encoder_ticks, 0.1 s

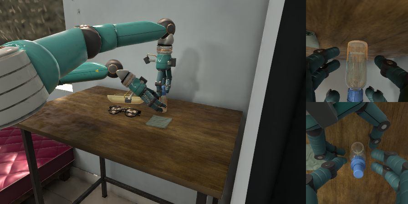R joints 137 3 102 59 86 98 141, 671 -250 87, 1 1 -100, 99 10 1, 43, tips 0 -30 146, 12 30 146, -12 30 146. L joints 109 15 -54 54 -107 44 79, 670 -247 32, 33 -74 -59, 91 41 -1, 54, tips 0 37 145, 12 -35 146, -12 -35 146. Torso joints 276. Camera -61 -568 323, 85 41 -34, 45 -89 3
3610,2086,3214,2715,3029,3158,3655,43,0,-30,146,12,30,146,-12,30,146,3291,2216,1432,2668,835,2548,2946,54,0,37,145,12,-35,146,-12,-35,146,276

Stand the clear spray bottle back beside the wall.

3610,2085,3214,2716,3029,3158,3655,43,0,-31,145,12,30,146,-12,30,146,3291,2216,1432,2668,835,2548,2946,55,0,37,146,12,-35,146,-12,-36,146,276
